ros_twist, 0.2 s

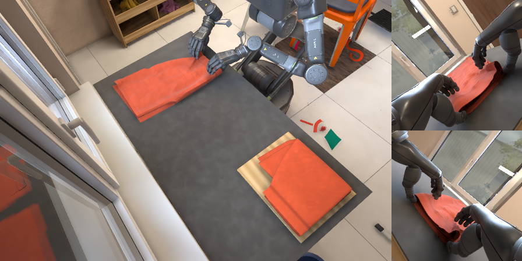R 413 -73 31, 46 19 -87, 80 32 50, 50, tips 15 14 125, 21 79 125, 4 80 125, -12 80 121, -27 82 109. L 422 62 32, 47 -18 -86, -80 32 -50, 50, tips 15 -14 125, 21 -79 126, 4 -79 125, -12 -80 122, -27 -82 109. Base. Camera 996 777 1009, -25 -44 -86, -79 61 -8

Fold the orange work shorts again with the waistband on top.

right_twist: {linear: {x: 0.032, y: 0.008, z: -0.001}, angular: {x: 0.00, y: 0.00, z: 0.00}}
right_gripper: {position: 0.050}
right_thumb: {thumb_x: 0.000, thumb_y: 0.000, thumb_z: 0.000}
right_index: {index_x: 0.000, index_y: 0.000, index_z: 0.000}
right_middle: {middle_x: 0.000, middle_y: 0.000, middle_z: 0.000}
right_ring: {ring_x: 0.000, ring_y: 0.000, ring_z: 0.000}
right_little: {little_x: 0.000, little_y: 0.000, little_z: 0.000}
left_twist: {linear: {x: 0.034, y: -0.012, z: -0.003}, angular: {x: 0.00, y: 0.00, z: 0.00}}
left_gripper: {position: 0.050}
left_thumb: {thumb_x: 0.000, thumb_y: 0.000, thumb_z: 0.000}
left_index: {index_x: 0.000, index_y: 0.000, index_z: 0.000}
left_middle: {middle_x: 0.000, middle_y: 0.000, middle_z: 0.000}
left_ring: {ring_x: 0.000, ring_y: 0.000, ring_z: 0.000}
left_little: {little_x: 0.000, little_y: 0.000, little_z: 0.000}
cmd_vel: {linear: {x: 0.000, y: 0.000}, angular: {z: 0.00}}
